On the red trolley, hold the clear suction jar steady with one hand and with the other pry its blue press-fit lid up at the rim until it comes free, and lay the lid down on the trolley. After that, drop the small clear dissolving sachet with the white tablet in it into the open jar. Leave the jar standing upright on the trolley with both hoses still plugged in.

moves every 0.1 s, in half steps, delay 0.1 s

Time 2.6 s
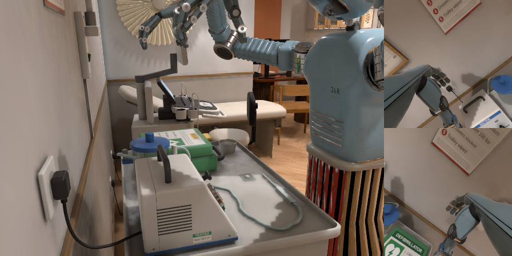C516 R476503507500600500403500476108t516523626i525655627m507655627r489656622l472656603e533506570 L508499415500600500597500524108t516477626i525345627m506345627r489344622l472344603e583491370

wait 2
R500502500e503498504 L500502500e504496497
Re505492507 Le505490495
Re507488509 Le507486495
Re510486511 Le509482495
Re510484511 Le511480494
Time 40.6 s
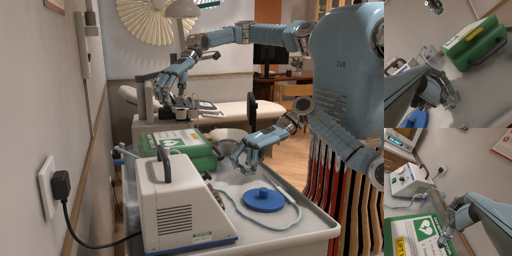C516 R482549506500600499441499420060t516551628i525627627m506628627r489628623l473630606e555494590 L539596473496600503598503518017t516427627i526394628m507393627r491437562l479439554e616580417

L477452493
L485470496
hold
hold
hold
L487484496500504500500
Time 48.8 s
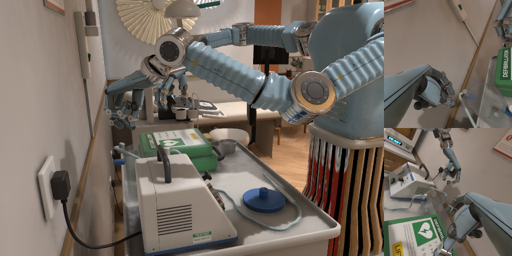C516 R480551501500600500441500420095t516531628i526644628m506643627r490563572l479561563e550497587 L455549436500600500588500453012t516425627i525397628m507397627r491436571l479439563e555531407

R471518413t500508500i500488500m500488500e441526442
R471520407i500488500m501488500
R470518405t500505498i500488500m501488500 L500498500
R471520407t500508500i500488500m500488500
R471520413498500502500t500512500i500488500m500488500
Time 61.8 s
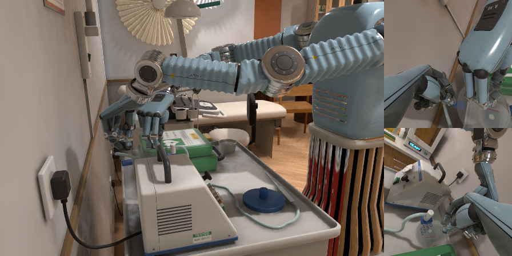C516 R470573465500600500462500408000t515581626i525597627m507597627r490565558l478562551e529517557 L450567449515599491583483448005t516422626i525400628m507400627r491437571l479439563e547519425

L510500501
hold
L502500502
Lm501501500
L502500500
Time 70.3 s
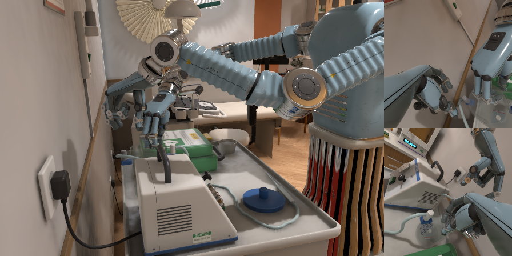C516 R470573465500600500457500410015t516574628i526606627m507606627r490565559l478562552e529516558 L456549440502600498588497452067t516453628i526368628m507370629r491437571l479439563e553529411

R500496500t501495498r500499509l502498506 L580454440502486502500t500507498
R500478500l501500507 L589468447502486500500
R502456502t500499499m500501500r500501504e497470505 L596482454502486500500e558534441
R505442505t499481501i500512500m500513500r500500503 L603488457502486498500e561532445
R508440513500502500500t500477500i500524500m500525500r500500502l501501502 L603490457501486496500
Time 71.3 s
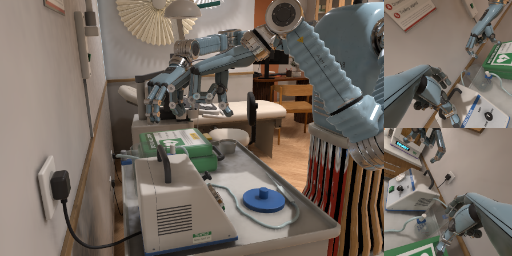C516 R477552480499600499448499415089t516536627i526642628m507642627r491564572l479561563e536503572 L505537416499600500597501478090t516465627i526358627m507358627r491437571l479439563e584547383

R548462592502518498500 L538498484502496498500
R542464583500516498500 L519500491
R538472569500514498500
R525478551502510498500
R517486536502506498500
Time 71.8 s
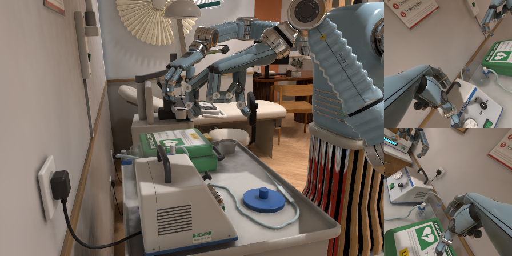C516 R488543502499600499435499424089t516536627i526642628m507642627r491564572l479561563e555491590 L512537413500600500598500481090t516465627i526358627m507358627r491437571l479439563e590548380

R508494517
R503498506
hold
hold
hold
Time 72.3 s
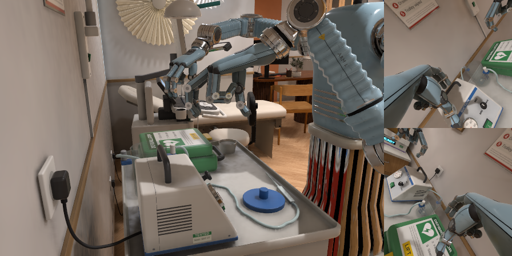C516 R490542505500600500434500425089t516536627i526642628m507642627r491564572l479561563e560488593 L512537413500600500598500481090t516465627i526358627m507358627r491437571l479439563e590548380

hold
hold
hold
hold
hold
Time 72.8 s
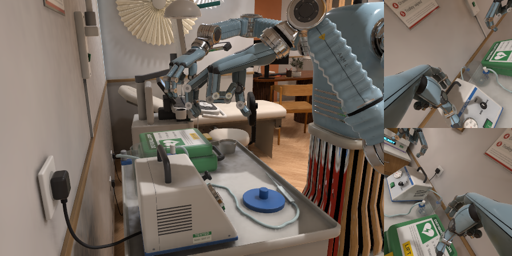C516 R490542505500600500434500425089t516536627i526642628m507642627r491564572l479561563e560488593 L512537413500600500598500481090t516465627i526358627m507358627r491437571l479439563e590548380

hold
hold
hold
hold
hold
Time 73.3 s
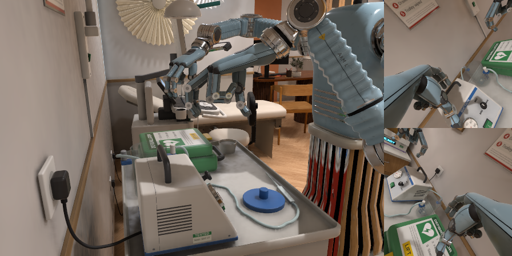C516 R490542505500600500434500425089t516536627i526642628m507642627r491564572l479561563e560488593 L512537413500600500598500481090t516465627i526358627m507358627r491437571l479439563e590548380

done
